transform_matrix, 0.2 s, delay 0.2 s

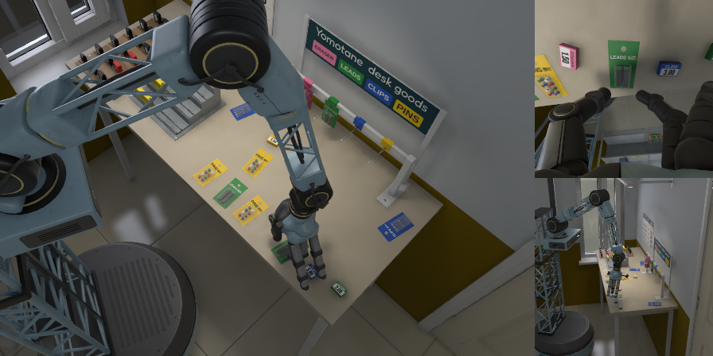R 577 -216 901, -18 -7 -98, 18 -98 3, 43, tips 0 -35 176, 30 123 158, 0 31 178, -30 125 156. Base. Camera 303 -620 2087, 23 45 -86, 92 -39 4
matrix: 0.966 0.185 -0.183 0.577 0.175 -0.982 -0.068 -0.216 -0.192 0.034 -0.981 0.901; gripper: 0.043; thumb: 0.000 -0.035 0.176; index: 0.030 0.123 0.158; middle: 0.000 0.031 0.178; ring: -0.030 0.125 0.156
base: 0.000 0.000 0.000

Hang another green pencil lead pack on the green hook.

matrix: 0.966 0.185 -0.183 0.583 0.175 -0.982 -0.068 -0.214 -0.192 0.034 -0.981 0.870; thumb: 0.000 -0.034 0.176; index: 0.030 0.125 0.157; middle: 0.000 0.032 0.178; ring: -0.030 0.125 0.157
